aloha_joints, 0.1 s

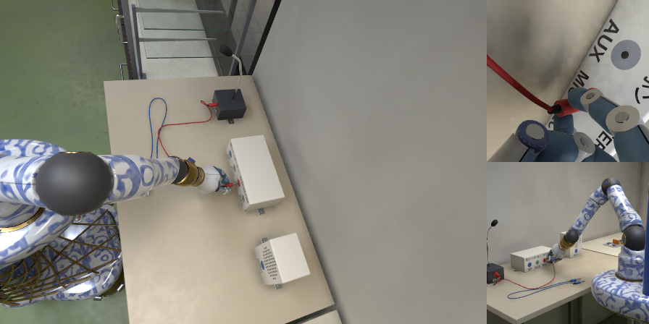R joints 47 48 37 118 -150 31 131, 618 -149 48, 69 -18 -70, 67 -19 72, 19, tips 0 28 102, 13 2 151, -12 2 152. Torso joints 518. Base. Camera 323 -380 903, 40 29 -87, 86 -44 25
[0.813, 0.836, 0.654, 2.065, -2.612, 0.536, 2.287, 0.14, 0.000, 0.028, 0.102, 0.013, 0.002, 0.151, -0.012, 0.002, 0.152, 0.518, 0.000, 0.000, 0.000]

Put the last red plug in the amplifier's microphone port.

[0.804, 0.844, 0.649, 2.048, -2.605, 0.533, 2.282, 0.03, 0.000, 0.028, 0.102, 0.004, 0.001, 0.148, -0.003, 0.001, 0.148, 0.518, 0.000, 0.000, 0.000]
